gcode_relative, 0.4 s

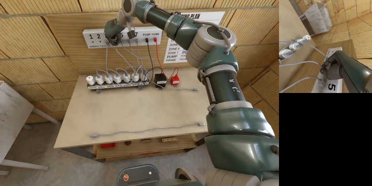R 726 34 284, 49 -1 -87, 3 100 0, 0, tips 21 40 124, 22 54 127, 6 43 69, -10 40 61, -21 40 55. Base. Head -9 52. Camera 122 -13 579, 61 -9 -79, -15 -99 0

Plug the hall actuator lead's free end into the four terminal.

G91 G1 X-6.6 Y2.7 Z0.8
M100 (thumb) -0.8 -18.8 5.3
M100 (index) -2.2 18.4 5.5
M100 (middle) 0.0 0.1 3.3
M100 (ring) 0.2 -0.1 1.1
M100 (little) -0.7 -0.6 2.3
M100 (base) 0.5 0.0 -0.1
